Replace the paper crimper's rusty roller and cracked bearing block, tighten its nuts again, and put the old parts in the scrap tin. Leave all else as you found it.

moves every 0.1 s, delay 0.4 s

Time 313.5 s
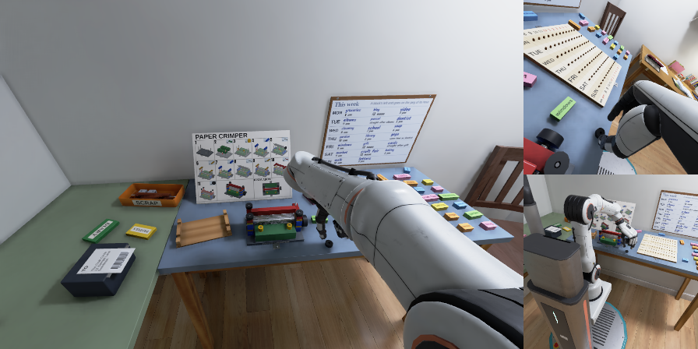C533 R559629363500600500600500510021t522537677i521596678m509562605r486557594l469555584e537534257

hold
hold
hold
R500500500
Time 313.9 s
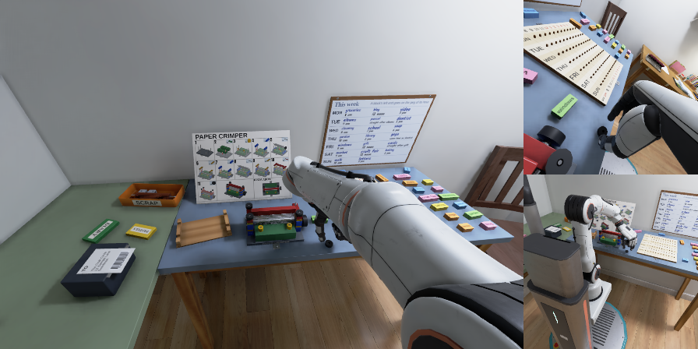C533 R559630363500600500599500511021t522537677i521596678m509562605r486557594l469555584e537534257

R500500501
hold
R500500500
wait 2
R500507499
R499514498
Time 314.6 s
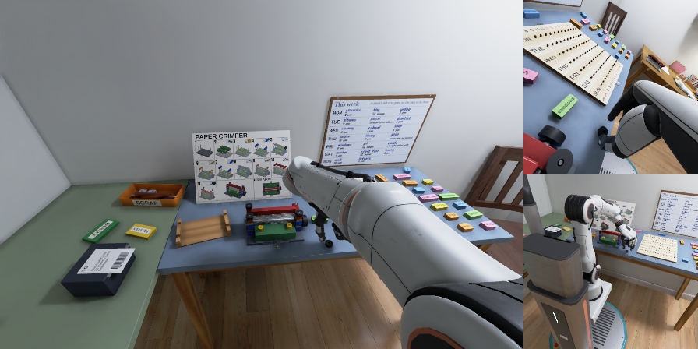C533 R558630363500600500599500510021t522537677i521596678m509562605r486557594l469555584e537534257

R499514498
R499510498501501500500
R500505499
R500501500500500500500
hold
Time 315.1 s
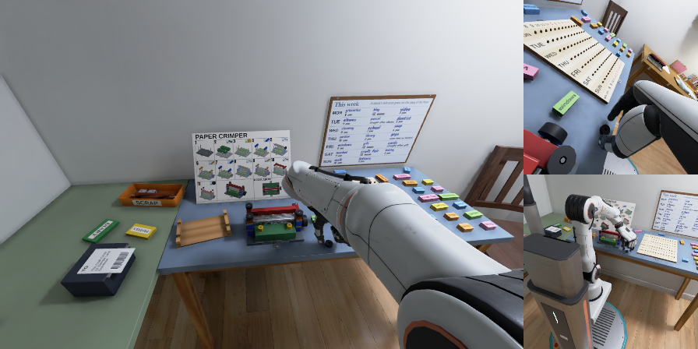C533 R558635363500600500599500511021t522537677i521596678m509562605r486557594l469555584e537534259

hold
R501500499t500505500i500496500
R501501499t499507500i500493500
hold
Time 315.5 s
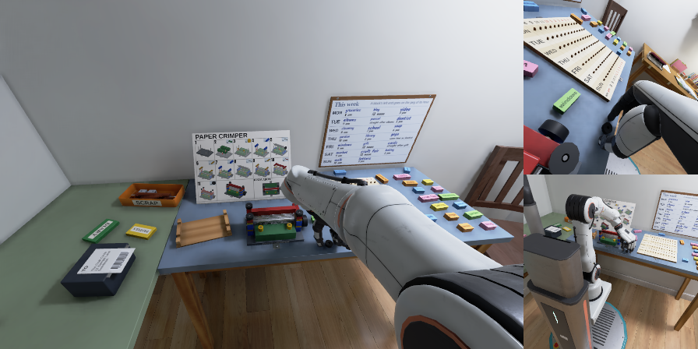C533 R558636363500600500599500510021t522537677i521596678m509562605r486557594l469555584e537534259

Rt500506499i501493499
Rt500506499i501493499
Rt500502500i500497500
Rt500504499i500495499m500500499r500501499
Rt501509497i501491497m500500496r500501496l501501497
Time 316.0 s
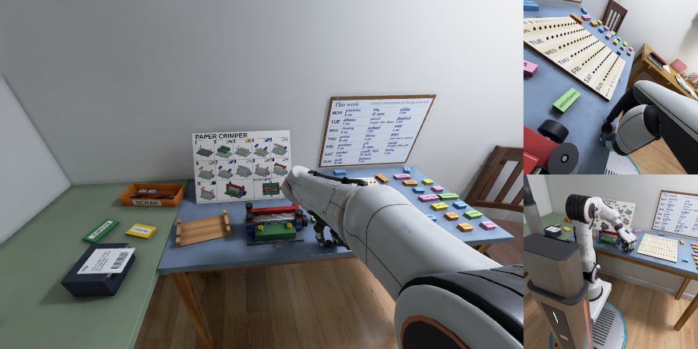C533 R558636363500600500599500510011t521543677i522590679m509562605r486557594l469555584e537534259

Rt502513496i502488496m500500495r500500496l501501496
Rm500500495r500500496
Rt502513497i501489497m500500496r500500496l501501496
Ri501489497m500500496r500500496
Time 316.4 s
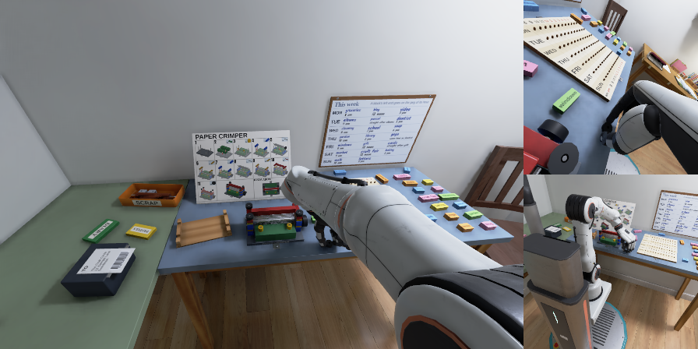C533 R558636363500600500599500510008t521545677i522587678m509562604r486557592l470556584e537534259

R501498500m500500496r499501496l501501497
R501490500m500500496r499501496l500501497
R500481499m500500496r500501496l500501497
R500473499m500500496r500501496l500501497
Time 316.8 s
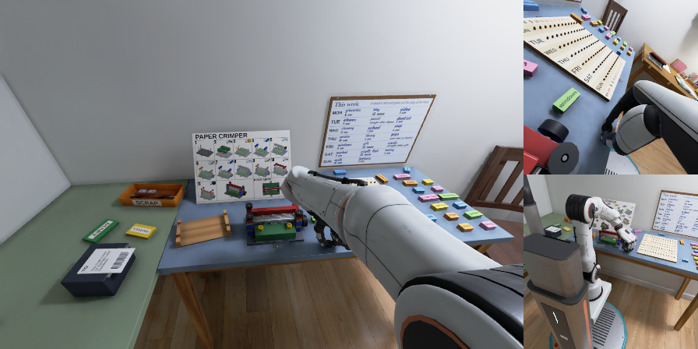C533 R558636363500600500599500510007t521546676i522586678m509562599r486557587l470557579e537534259

R500466500500502500500m500500496l500501497
R500459500500506500500
R498455502499510500500m500501497r499502499
R491460510499512500500
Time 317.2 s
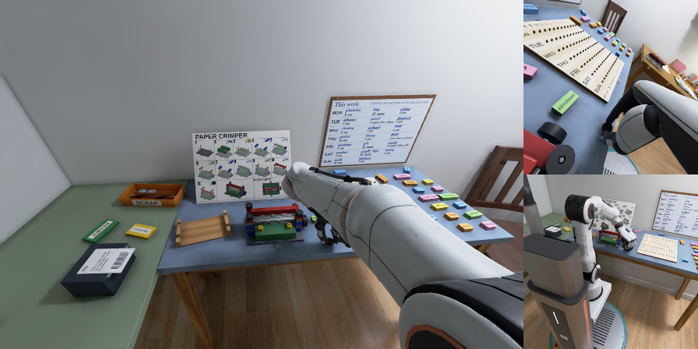C533 R558631363500600500600500510007t521546676i522587678m509563593r486558582l470558575e537534256

R481469520499513500500
R473485529499513500500
R468496535499512500500
R467502536499512500500
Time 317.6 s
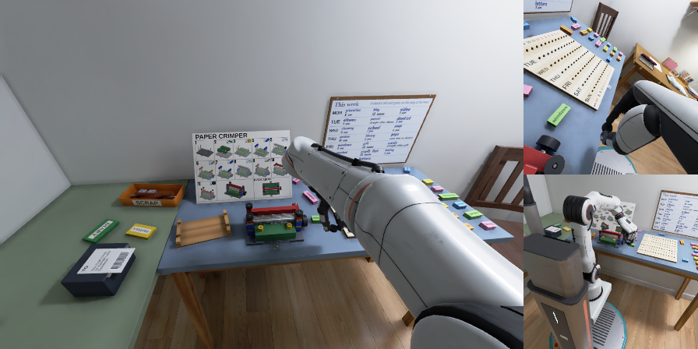C533 R556610364500600501600500497008t521546676i522587678m510564589r486560580l469559573e537534258

R468502534500511501500
R473502529500509501500
R478501524500508501500
R484501518501505501500
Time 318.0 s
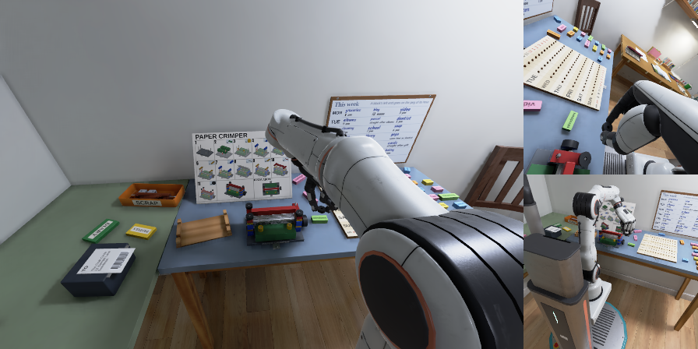C533 R545606376501600500598499480008t521546676i522587678m510564589r486560580l469559573e532535280

R488500513501502501500
R494500506
R499500501
hold
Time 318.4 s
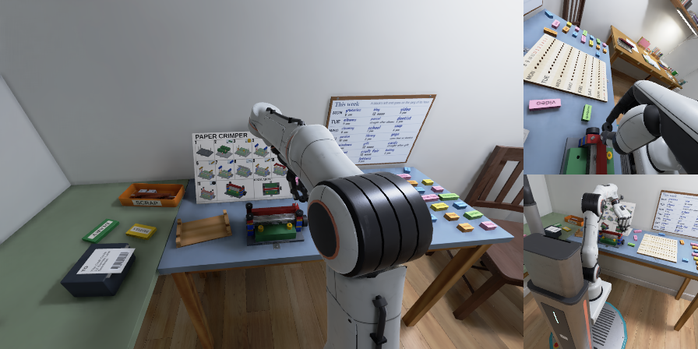C533 R534606388501600500594499466008t521546676i522587678m510564589r486560580l469559573e527541296

hold
hold
hold
hold
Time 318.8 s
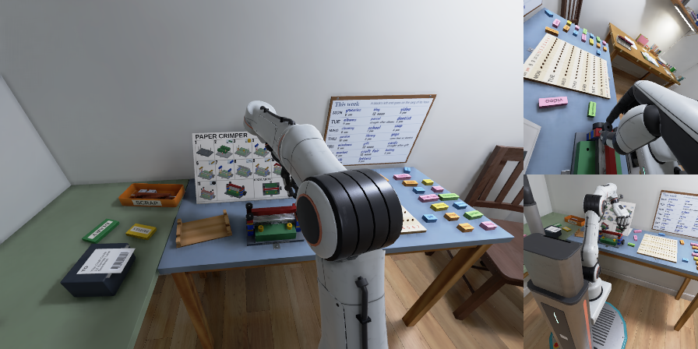C533 R532607391500600500594500466008t521546676i522587678m510564589r486560580l469559573e527541298

hold
hold
R501499498
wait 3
R501500499t503512497r500501499
R500503499499501499500
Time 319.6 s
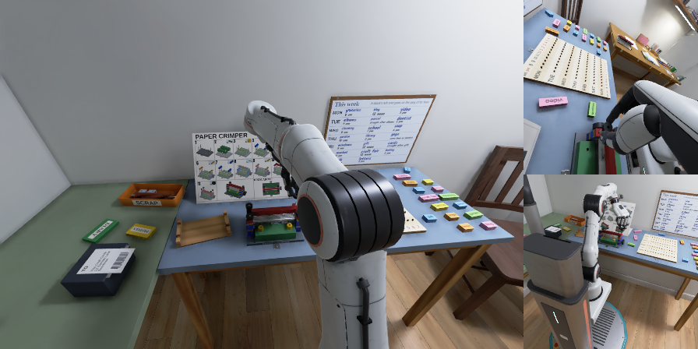C533 R532606390500600500594500466008t521546676i522587678m510564589r486560580l469559573e527541297

R500505500
R500505500
R501504499
R501504499
R501505499
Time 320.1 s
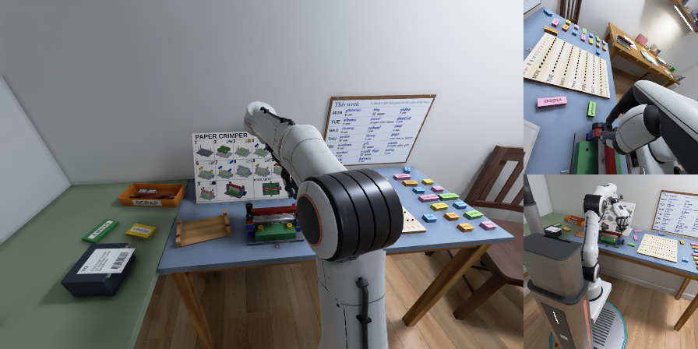C533 R532608390501600499594499465008t521546677i522587678m510564589r486561580l469559572e526542298

R501504499
R501504499
R500503499
R500503499
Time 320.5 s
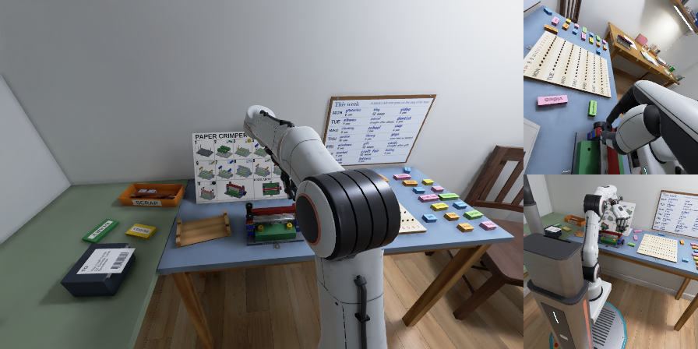C533 R532610390501600499594499465008t521546677i522587678m510564589r486561580l469559572e526542298

R501504499
R501504499
R501504499
R501504499
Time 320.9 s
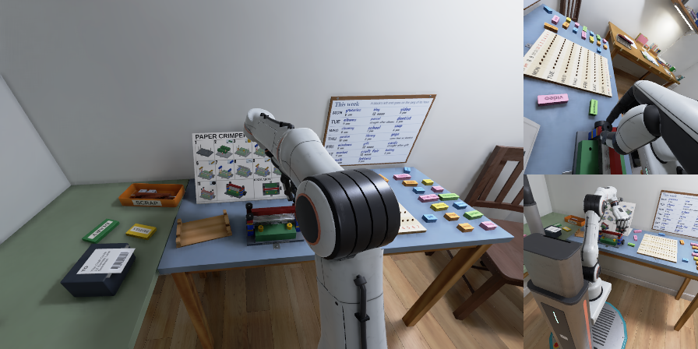C533 R532612390501600499594499465008t521546677i522587678m510564589r486561580l469559572e526542299

R501504499
R501499499
hold
hold
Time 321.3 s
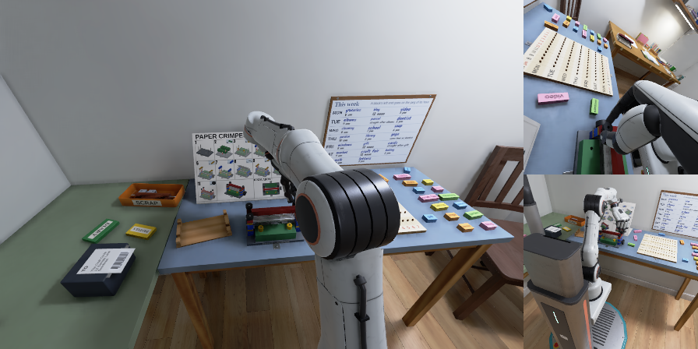C533 R532614390501600499594499465008t522546677i522587678m510564589r486561580l469559572e526542299

hold
hold
hold
Rt505494500i500503500m499498499r499498500l501499502
